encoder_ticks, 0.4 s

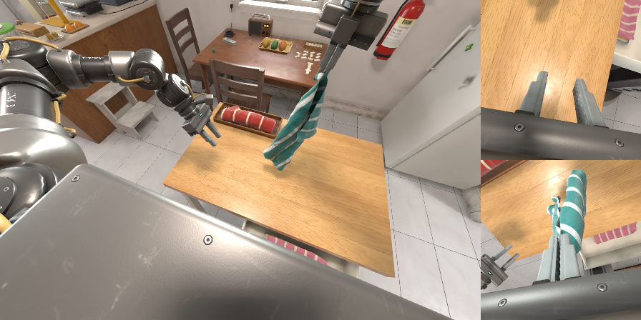R joints 132 -5 -121 67 -71 56 -9, 556 -17 1302, -4 9 -100, -18 -98 -8, 2. L joints 95 63 -104 118 -51 16 -116, 444 259 1052, 0 -57 -82, -100 -7 5, 34. Torso joints 838. Base. Camera 114 26 1520, 50 20 -84, 37 -93 0
3553,1991,670,2808,1240,2682,1949,2,3124,2761,864,3395,1471,2234,727,34,838,0,0,2048

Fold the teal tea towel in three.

3568,1980,663,2795,1246,2719,2055,0,3123,2761,863,3394,1472,2233,727,34,839,0,0,2048
